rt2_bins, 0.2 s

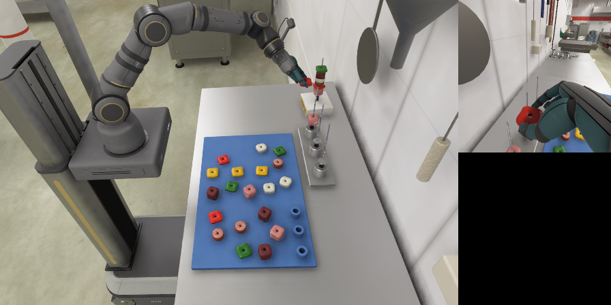R 643 70 247, 68 -1 -73, -2 -100 0, 17, tips 14 23 104, 13 66 105, 5 38 53. Base. Camera 463 -767 794, -6 70 -71, 100 1 -7

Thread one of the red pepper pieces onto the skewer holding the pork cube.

0 128 128 128 128 128 128 249 128 126 128 127 131 128 128 128 128 128 128 128
